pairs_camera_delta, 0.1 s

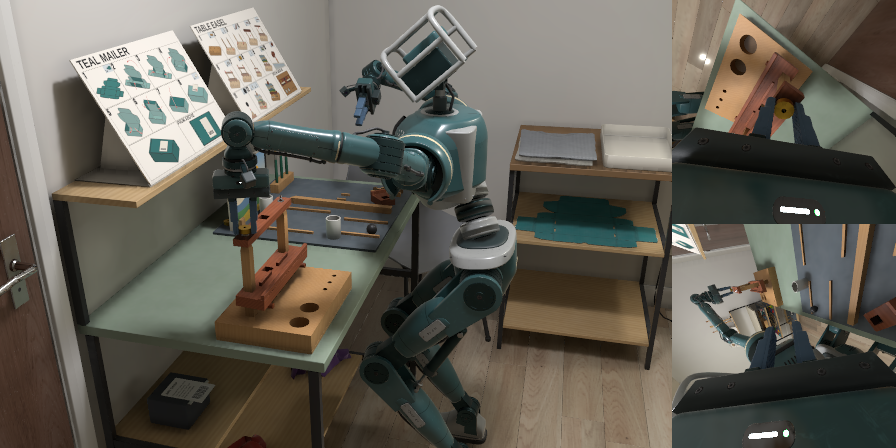R 69 -321 2161, -25 79 -56, 16 60 78, 24. L -188 7 1475, 2 92 39, -100 5 -6, 25. Base. Camera 835, -3 -92 -39

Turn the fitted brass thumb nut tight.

R: position x=+0 y=+0 z=+0 | L: rotation rx=+0.7 ry=+23.9 rz=+10.2 grip=-25 | base forward=+0 left=+0 turn_left=+0.0
